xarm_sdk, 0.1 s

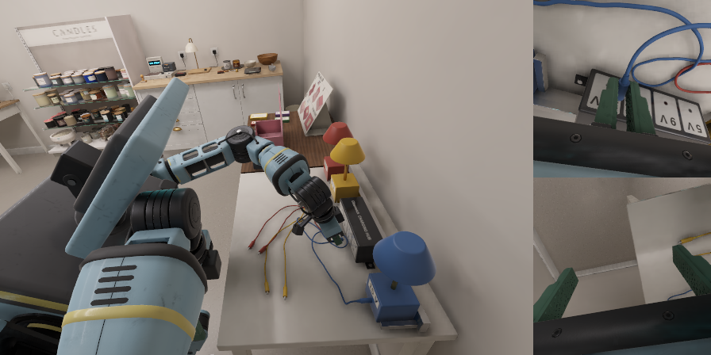R 342 -128 1053, 0 0 -100, 0 100 0, 110. L 655 137 875, 37 6 -93, -15 99 0, 11. Base. Camera 493 -378 1484, -4 82 -57, 100 -1 -9
right.set_servo_cartesian([342.2, -128.5, 1053.2, -180.0, 0.0, 180.0])
right.set_gripper_position(850)
left.set_servo_cartesian([654.9, 136.6, 875.3, 179.9, 21.9, -171.2])
left.set_gripper_position(85)
base.move(0.0, 0.0, 0.0)

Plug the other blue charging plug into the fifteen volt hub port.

right.set_servo_cartesian([342.3, -128.4, 1053.2, -180.0, 0.0, 180.0])
left.set_servo_cartesian([661.1, 132.3, 852.7, 179.9, 21.9, -177.4])
left.set_gripper_position(0)
